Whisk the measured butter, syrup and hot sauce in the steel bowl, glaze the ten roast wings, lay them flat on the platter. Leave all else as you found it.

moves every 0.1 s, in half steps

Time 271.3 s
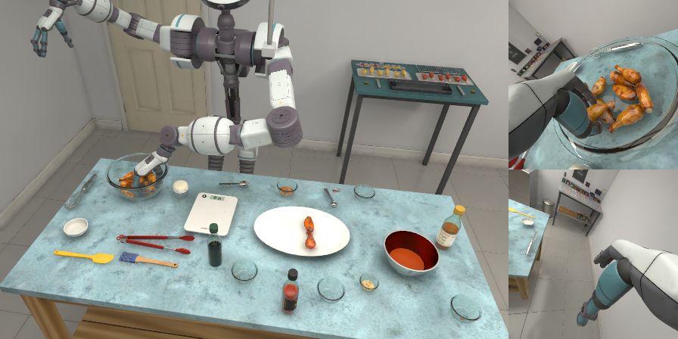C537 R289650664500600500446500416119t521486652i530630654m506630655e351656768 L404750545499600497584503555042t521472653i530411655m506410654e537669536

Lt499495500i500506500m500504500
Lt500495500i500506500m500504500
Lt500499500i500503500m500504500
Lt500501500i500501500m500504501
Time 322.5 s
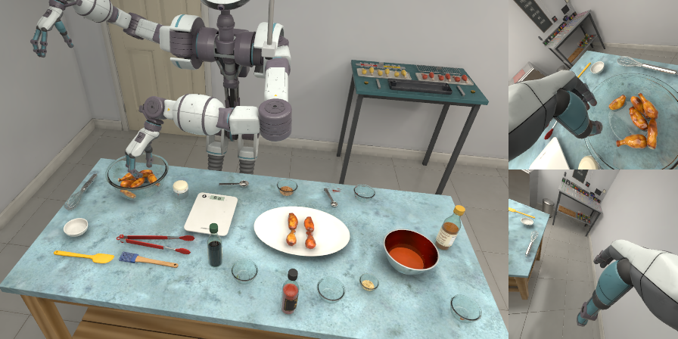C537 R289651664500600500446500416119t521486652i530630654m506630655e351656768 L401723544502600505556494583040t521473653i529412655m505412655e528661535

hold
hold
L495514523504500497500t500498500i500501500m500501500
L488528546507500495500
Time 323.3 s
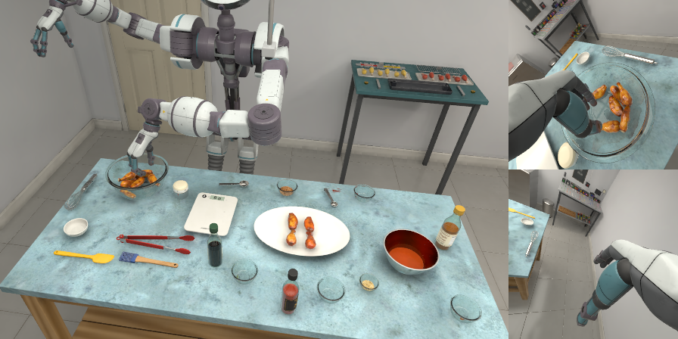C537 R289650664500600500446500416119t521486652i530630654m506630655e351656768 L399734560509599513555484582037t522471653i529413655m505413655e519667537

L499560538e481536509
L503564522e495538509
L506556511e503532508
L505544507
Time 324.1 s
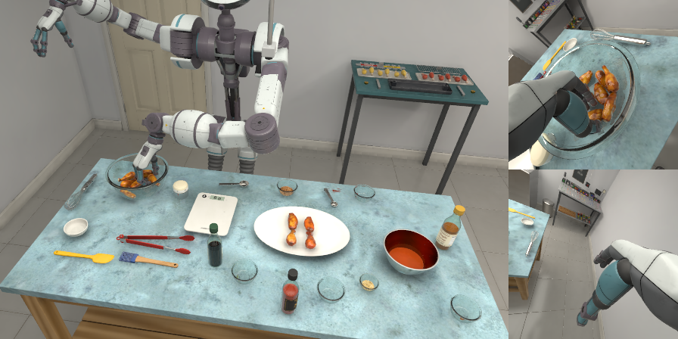C537 R289650664500600500446500416119t521486652i530630654m506630655e351656768 L400751565510598515555482581036t522470653i529413655m505413655e517678540

hold
Lt500502500
hold
Lt499505500i500498499m500497500
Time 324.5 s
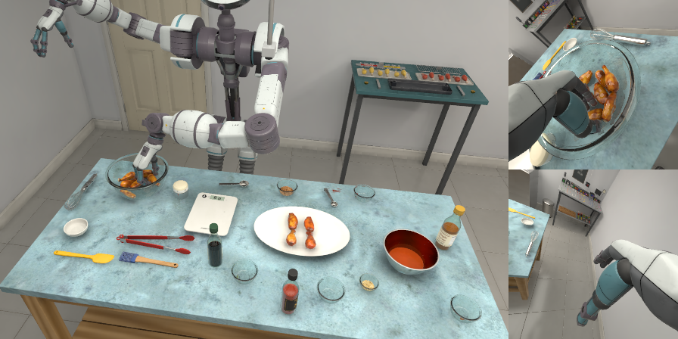C537 R289650664500600500446500416119t521486652i530630654m506630655e351656768 L400751565510598515555482581036t522469653i529413655m505413655e517678540

L500502498t499510500i500494499m500494500
Lt499512500m500494500
L498504498t499513500
Lt499512501
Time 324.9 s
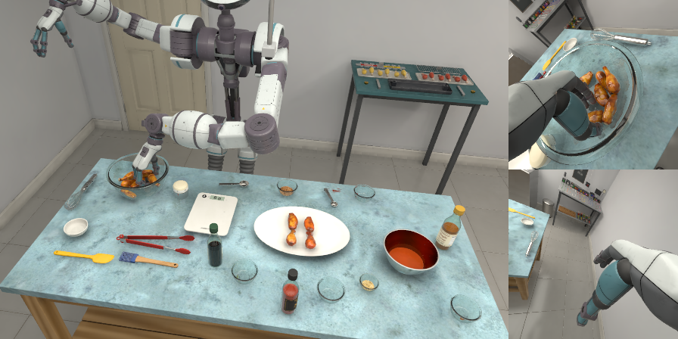C537 R289650664500600500446500416119t521486652i530630654m506630655e351656768 L399752565510598515555482581049t521476652i529407654m505407655e517678540

Lt500510501
hold
Li501499501
hold
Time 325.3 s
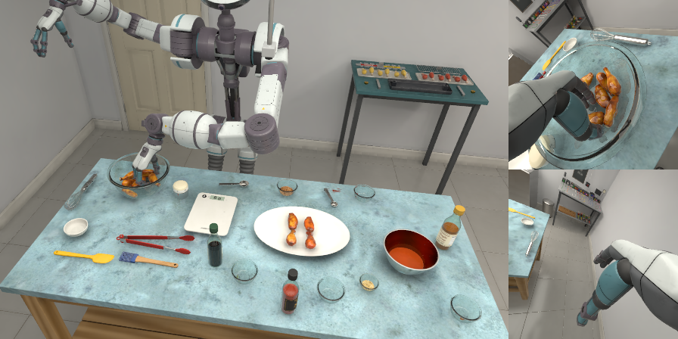C537 R289650664500600500446500416119t521486652i530630654m506630655e351656768 L399752565510598515555482581053t522480653i530407655m505407655e517678540

hold
Lt499504500
Lt499503500i500498500
Lt499502500i500502500m500502500
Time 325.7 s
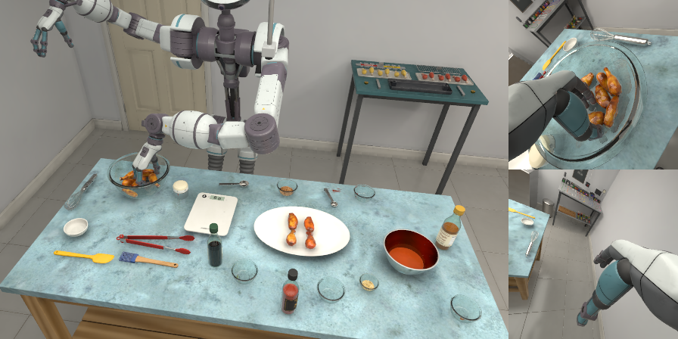C537 R290650664500600500446500416119t521486652i530630654m506630655e351656768 L399752565510598515555482582054t522481653i530407655m505407655e517678540

L500506498t499496500m500503500
L497510494t500495500i500503500
L497512494t500499500m500501500
L495508497t500496499i500503499m500502499
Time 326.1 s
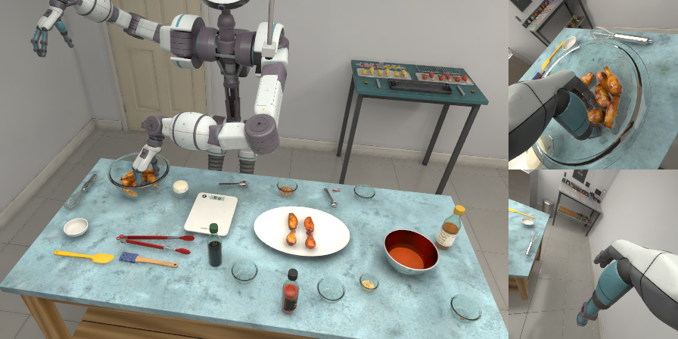C537 R290650664500600500446500416119t521486652i530630654m506630655e351656768 L399754564510598515555482582048t521478653i530410655m505410655e517679540

L498506498t500493499i500505499m500503499
L498506500t501490499i500505499
hold
L500504502t500502501i500495501m500498501
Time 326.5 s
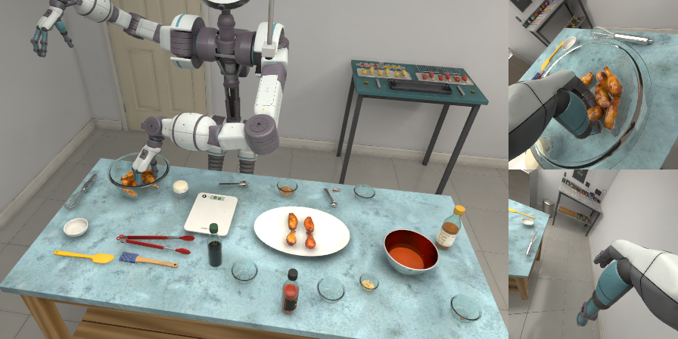C537 R290650664500600500446500416119t521486652i530630654m506630655e351656768 L399754564510598515555482582036t522470652i530415654m506412654e517680540

Lt499505501
Li500492501
Lt500502500i500492501m500498500
Lt500496500i500500501m500503500
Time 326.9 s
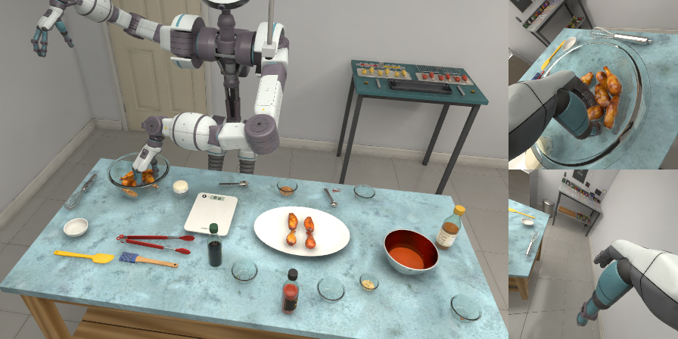C537 R290650664500600500446500416119t521486652i530630654m506630655e351656768 L399754564510598515555482581043t521475653i530412654m505410654e517680540

Lt500494500i500502501m500505500
Lt500494500i500503501
Lt500495500i500505500m500505500
Lt500501500i500505500m500505500
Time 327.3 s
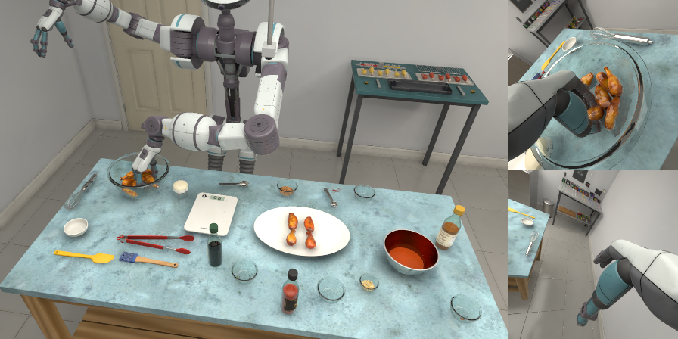C537 R289650664500600500446500416119t521486652i530630654m506630655e351656768 L399754564510598515555482582033t521469653i530417655m505416655e517680540

Lt500501500i500505500m501500500
Lt500497500i500501500m500501500
Lt501492498i500501499m500501499
Lt501488498i500503499m500503499
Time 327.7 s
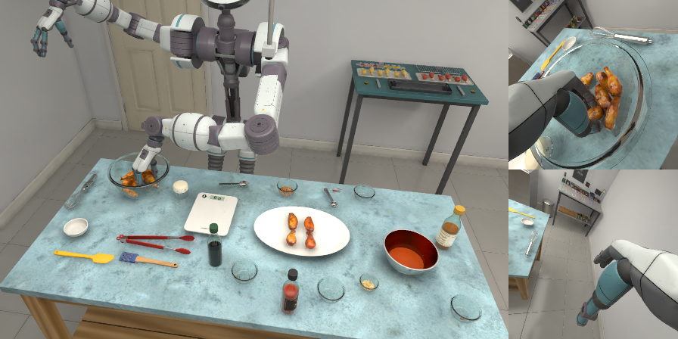C537 R290650664500600500446500416119t521486652i530630654m506630655e351656768 L399754564510598515555482581031t521469653i530418654m506416655e517680540

Li500504499
Li500505499m500504499
L500500500
L500498500
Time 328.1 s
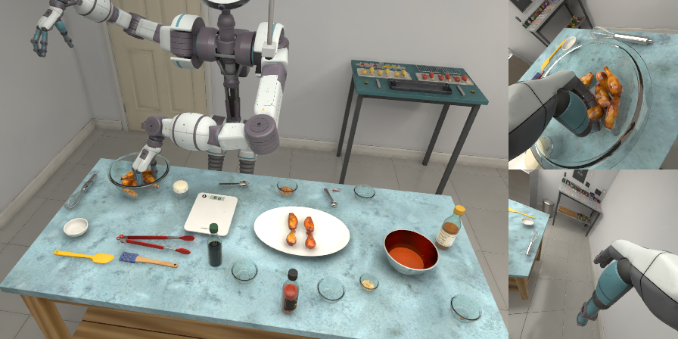C537 R290650664500600500446500416119t521486652i530630654m506630655e351656768 L399754564510598515555482581029t522467653i530418654m506417655e517680540

L500490498
L498480498e497482494
L497464496
L497450496
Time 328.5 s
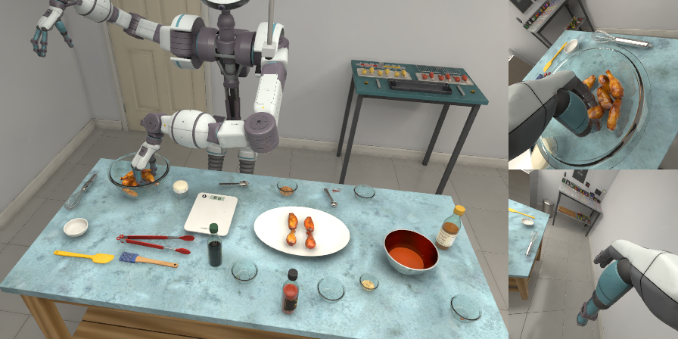C537 R289650664500600500446500416119t521486652i530630654m506630655e351656768 L398749564510598515555482581029t522467653i530418654m505417655e517677539

L497434496498500502500
L499422494494500503500e503456490
L501414490493500505500e504448487
L507414481491500505500e514446488
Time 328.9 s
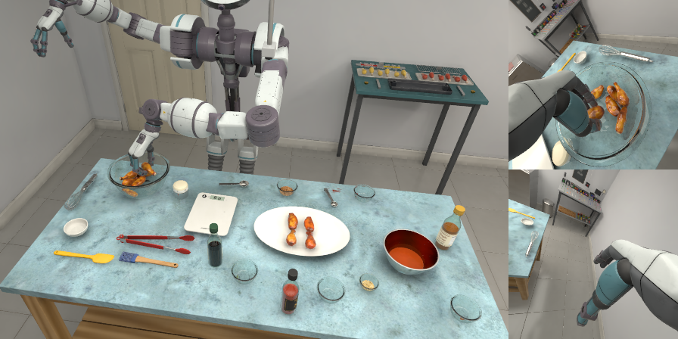C537 R289650664500600500446500416119t521486652i530630654m506630655e351656768 L398733562507599511556487582029t522467653i530418654m505417655e517669537

L518424467491500505500e533456487
L526438456491500505500e543462490
L530462455493500505500e547474491
L526478466
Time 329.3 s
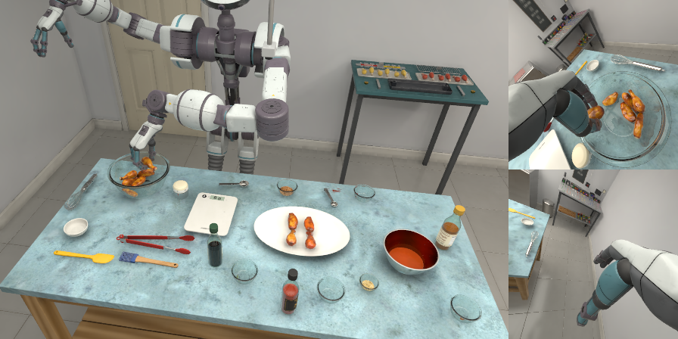C537 R290650664500600500446500416119t521486652i530630654m506630655e351656768 L403722554503600505556494583029t522467653i530418654m505417655e525661535

L514492482
hold
Lt499492498
hold
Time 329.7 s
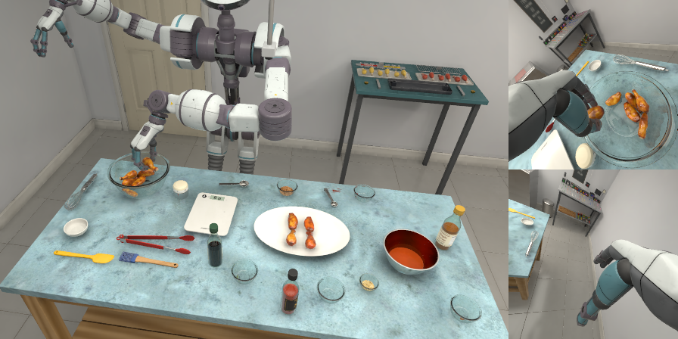C537 R289650664500600500446500416119t521486652i530630654m506630655e351656768 L404721552503600505556494583029t522467653i530418654m505417655e528660535

L502500500
L527500490
L558502480500498502500
L592502467500494502500e602498504
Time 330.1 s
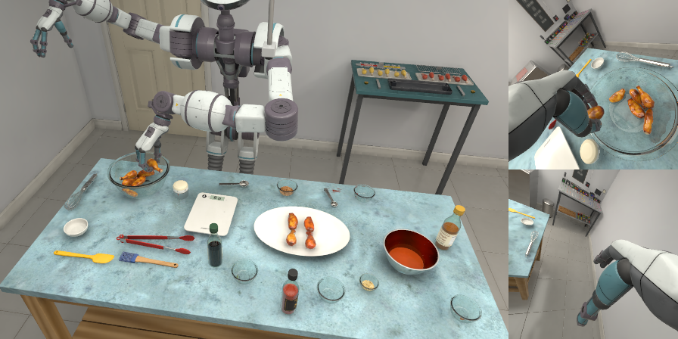C537 R289651664500600500446500416119t521486652i530630654m506630655e351656768 L411722550503600505555494583029t521467653i530418654m505417655e533660535

L613502458500492502500e622494509
L625500452500492502500e638490517
L629504454500492502500e643494526
L629502454500492502500e642492537
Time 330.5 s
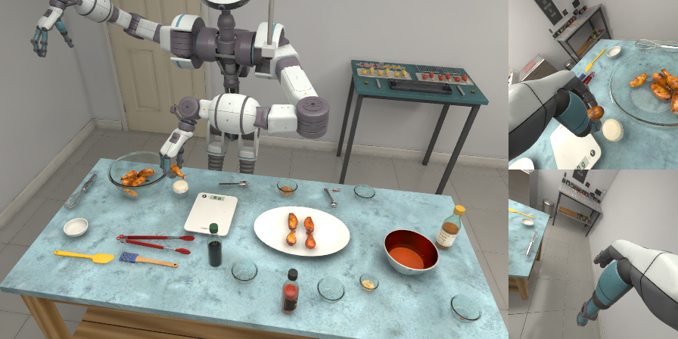C537 R290650664500600500446500416119t521486652i530630654m506630655e351656768 L436722541500600505551496586029t521467653i530418654m505417655e560659538

L627500454500492502500e640490545
L627502454502494500500e634488552
L627502454502494500500e630488561
L627502452500492502500e627486567
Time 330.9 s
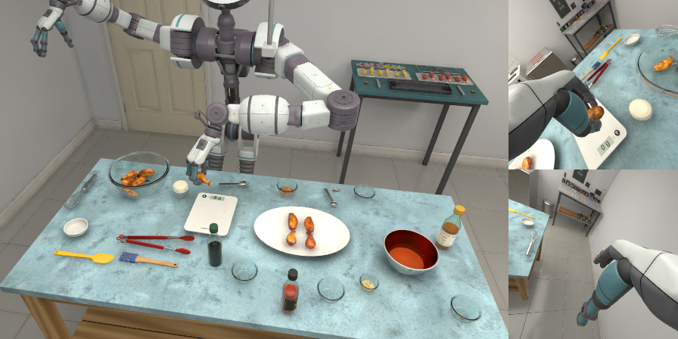C537 R289650664500600500446500416119t521486652i530630654m506630655e351656768 L462722531499600505547496588029t521467653i530418654m505417655e587657548

L627500452500492502500e621486574
L627502454500492500500e614486579
L627498452500492500500e604484582
L627502454500492502500e597484587
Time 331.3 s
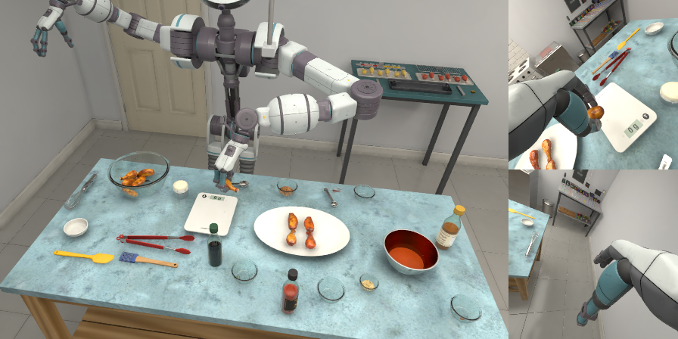C537 R290650664500600500446500416119t521486652i530630654m506630655e351656768 L488722522498600505542496591029t521467653i530418654m505417655e611654564

L627506454502492502500e589486587
L627500452500492502500e581484588
L627500452500492502500e573486587
L627500452500492502500e564486584
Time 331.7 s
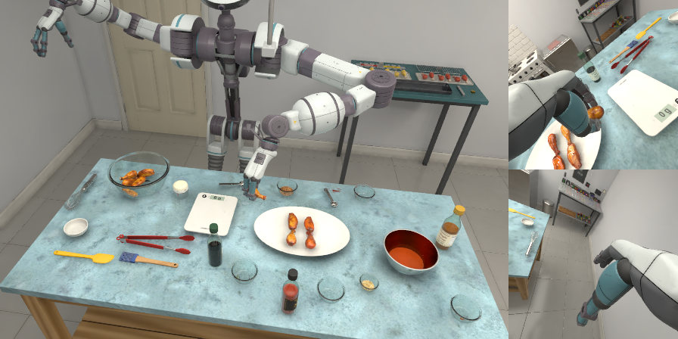C537 R290650664500600500446500416119t521486652i530630654m506630655e351656768 L513723512496600505537496593029t521467653i530418654m505417655e627651582

L627500454500492502500e554486579
L629502452500492500500
L629502452500492500500
L627504452500492502500
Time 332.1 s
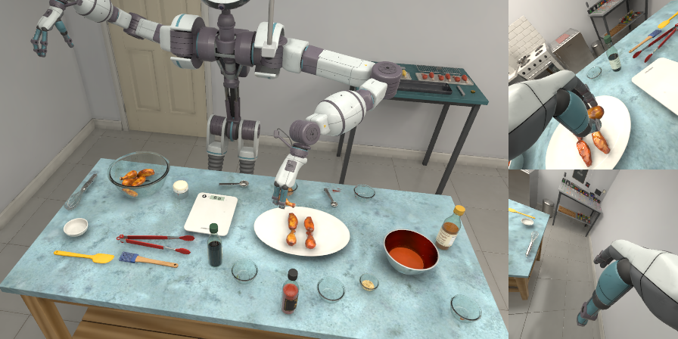C537 R289650664500600500446500416119t521486652i530630654m506630655e351656768 L539723503494600506532497595029t521467653i530418654m505417655e637649597

L627502454498492502500
L627502454498492502500
L627500452498492502500
L627502452500492502500
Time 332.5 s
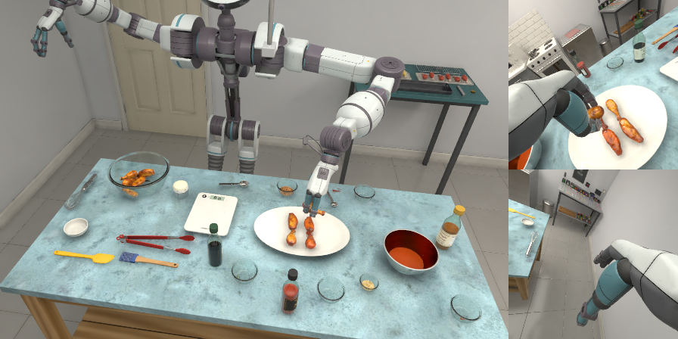C537 R290650664500600500446500416119t521486652i530630654m506630655e351656768 L565723494492600505527498596029t521467653i530418654m505417655e642648607

L629506454500492500500
L629506452500492500500
L629506452498492500500
L627510454498492502500
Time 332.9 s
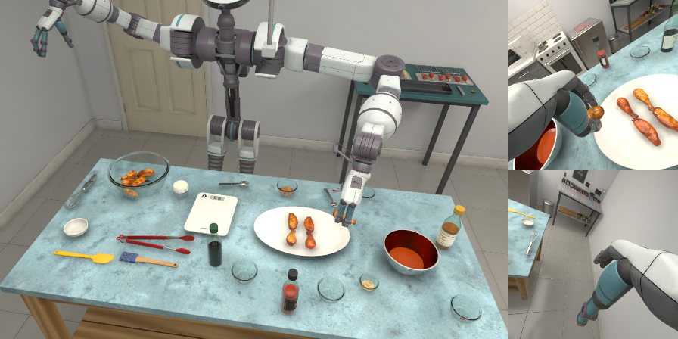C537 R289650664500600500446500416119t521486652i530630654m506630655e351656768 L591724484491599505522498597029t521467653i530418654m505417655e644648611

L627512454498492502500
L627514452500492500500
L627518452500492500500e490500475
L627518452498492500500
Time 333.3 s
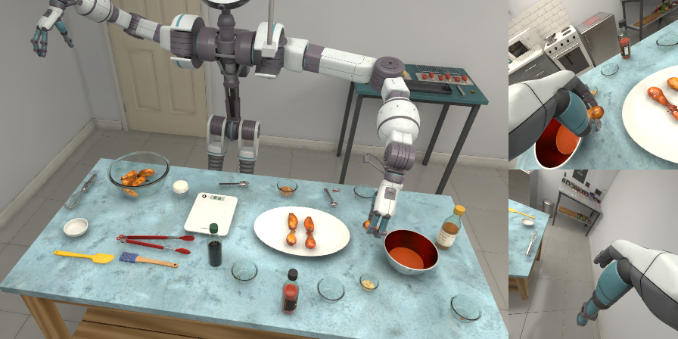C537 R290650664500600500446500416119t521486652i530630654m506630655e351656768 L616728475489599504517498598029t521467653i530418654m505417655e643649609

L629516452498492500500
L619528457500492500500
L602540464500490498500
L569560474499490496500
